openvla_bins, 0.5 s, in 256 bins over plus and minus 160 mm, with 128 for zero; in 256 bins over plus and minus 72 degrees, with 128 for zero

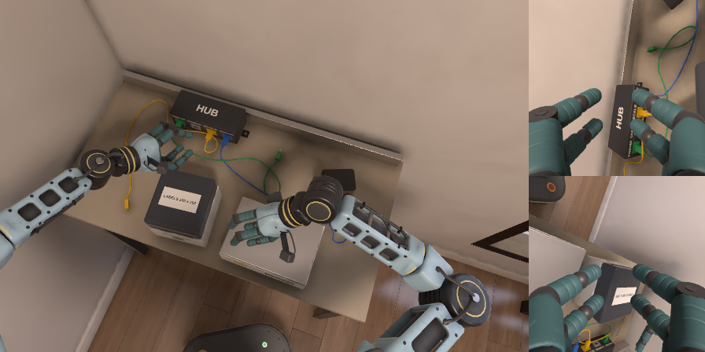R -47 126 843, -70 38 61, -69 -15 -70, 31, tips 19 -23 131, 19 24 131, -19 23 131, -19 -23 131. L -197 -82 936, 68 -32 67, -8 87 49, 30, tips 18 23 131, 19 -23 131, -19 -23 131, -19 23 131. Base. Camera 1084, 0 -37 -93

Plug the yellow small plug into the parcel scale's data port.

128 128 128 128 128 128 72 128 128 128 128 128 128 128 128 128 128 128 128 78 110 147 131 112 83 69 128 128 128 128 128 128 128 128 128 128 128 128 128 128 128
